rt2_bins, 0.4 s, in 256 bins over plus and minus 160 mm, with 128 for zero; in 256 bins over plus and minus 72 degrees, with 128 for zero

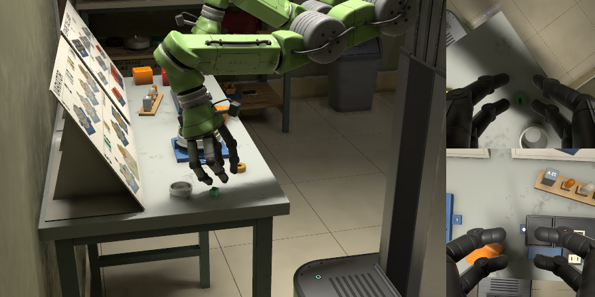R 533 -117 127, 34 3 -94, 8 -100 0, 30, tips 18 -23 131, 18 23 131, -18 23 131, -18 -23 131. L 550 357 55, -28 20 -94, 59 81 0, 27, tips 18 21 147, 18 -21 147, -18 -22 146, -18 22 146. Base. Camera 748 1464 605, -17 -90 -40, -98 19 -1

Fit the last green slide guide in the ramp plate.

0 128 128 128 128 128 128 195 128 128 128 128 128 128 128 128 128 128 128 128 128 128 116 128 128 128 201 128 128 128 128 128 128 128 128 128 128 128 128 128 128 128
